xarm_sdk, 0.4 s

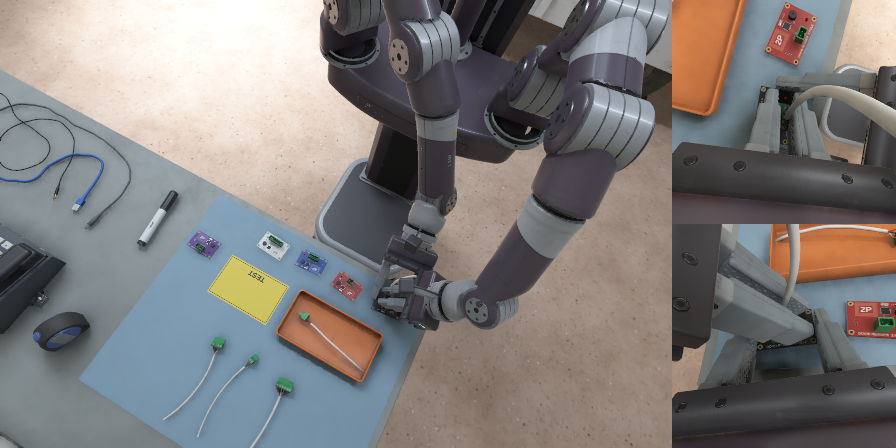R 458 137 18, 85 8 -52, 10 -99 0, 59. L 464 130 34, 7 -54 -84, -99 -11 -1, 14. Camera 676 59 768, -38 -12 -92, -47 88 8
right.set_servo_cartesian([457.6, 136.9, 18.4, 179.5, -58.5, 6.3])
right.set_gripper_position(532)
left.set_servo_cartesian([464.1, 129.8, 34.1, -179.5, -33.1, -84.1])
left.set_gripper_position(126)

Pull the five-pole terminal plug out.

right.set_servo_cartesian([456.7, 135.2, 10.9, 178.8, -57.7, 6.9])
right.set_gripper_position(426)
left.set_servo_cartesian([468.7, 131.2, 60.3, -179.6, -33.3, -84.0])
left.set_gripper_position(62)
